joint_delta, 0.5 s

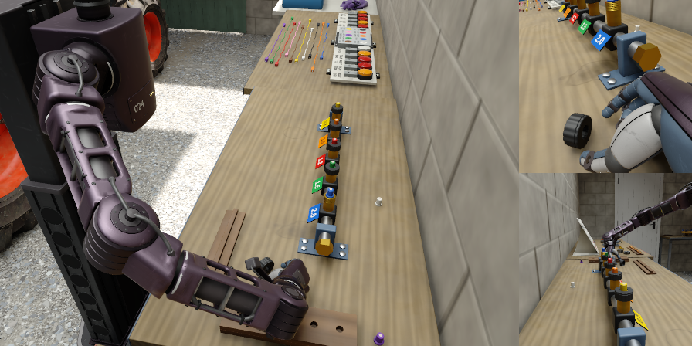R joints 60 49 -89 58 146 -69 -51, 458 -206 861, -54 47 -69, 66 75 0, 27, tips 13 12 104, 12 67 106, 6 37 62, -8 34 55, -18 33 49. Torso joints 702. Base. Camera 532 -716 1495, -16 78 -60, 98 21 0

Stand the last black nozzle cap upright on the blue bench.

R498498506495495497501489t500507500i500490500m500500501r500500501l500499500 B500500500
